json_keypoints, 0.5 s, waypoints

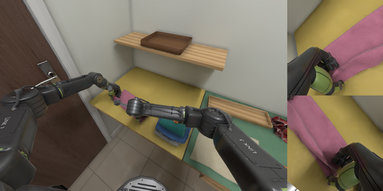R 461 81 22, -10 2 -99, 96 -25 -10, 35, tips 15 22 124, 21 72 125, 4 72 125, -12 71 122, -27 74 109. L 608 284 21, -9 6 -99, -84 53 11, 34, tips 15 -22 125, 21 -72 126, 4 -71 125, -13 -72 121, -27 -74 109. Base. Head 8 45. Camera 104 13 583, 70 9 -71, 14 -99 0
{"right": {"points": [473.1, 77.6, 141.4, 434.7, 87.4, 24.9, 487.2, 73.8, 19.2], "thumb": [15.5, 22.1, 124.5], "index": [20.7, 71.7, 125.1], "middle": [3.9, 71.6, 125.1], "ring": [-12.1, 71.3, 121.9], "little": [-27.5, 73.8, 109.0]}, "left": {"points": [619.1, 277.0, 140.2, 585.0, 298.7, 23.9, 630.6, 269.6, 17.9], "thumb": [15.3, -22.0, 124.6], "index": [21.3, -71.5, 125.7], "middle": [3.7, -71.3, 125.2], "ring": [-12.6, -71.5, 121.3], "little": [-27.3, -73.9, 109.2]}, "base": [0.0, 0.0, 0.000], "head": [0.136, 0.789]}

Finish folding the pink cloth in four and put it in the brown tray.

{"right": {"points": [468.6, 78.5, 142.1, 430.1, 88.4, 25.7, 482.7, 74.7, 19.9], "thumb": [15.5, 22.3, 124.5], "index": [20.9, 71.9, 125.6], "middle": [3.9, 71.6, 125.0], "ring": [-12.1, 71.5, 122.0], "little": [-27.4, 73.9, 109.0]}, "left": {"points": [614.9, 279.7, 141.0, 580.8, 301.3, 24.8, 626.3, 272.3, 18.7], "thumb": [14.9, -21.7, 124.6], "index": [21.1, -71.0, 125.9], "middle": [3.7, -71.4, 125.2], "ring": [-13.3, -71.2, 122.0], "little": [-27.3, -74.1, 109.2]}, "base": [0.1, -0.1, 0.000], "head": [0.135, 0.791]}
